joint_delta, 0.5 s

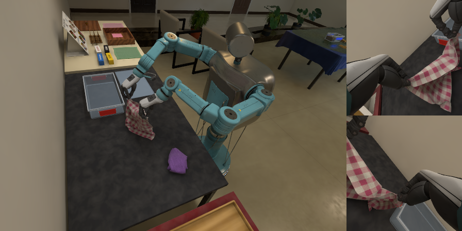R joints 115 28 -107 77 75 -49 45, 687 -131 192, 11 1 -99, 96 25 11, 0, tips 15 40 124, 21 46 124, 5 50 126. L joints 103 20 -82 85 53 -79 64, 645 64 216, 11 0 -99, -99 3 -11, 0, tips 14 -40 125, 19 -51 125, 3 -49 125. Torso joints 240. Base. Camera 837 677 850, -36 -62 -69, -91 39 12

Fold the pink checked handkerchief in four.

R539421517378504439545500t503527488i498486494m500490495 L537477529320523564362501t505471487i501517492m501510495 T501 B500500500
